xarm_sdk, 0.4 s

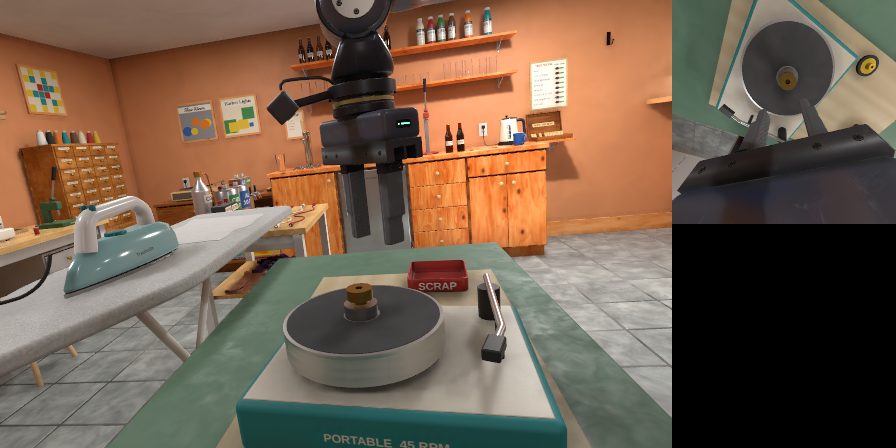R 530 243 207, 0 0 -100, 90 -44 0, 45. Base. Camera 350 627 303, 50 -84 -20, -86 -49 -12
arm.set_servo_cartesian([530.0, 243.4, 207.3, -179.9, 0.3, 63.6])
arm.set_gripper_position(350)
base.move(0.0, 0.0, 0.0)

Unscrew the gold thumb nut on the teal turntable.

arm.set_servo_cartesian([564.5, 256.5, 189.6, -180.2, 0.3, 42.5])
base.move(-0.1, 0.0, 0.0)
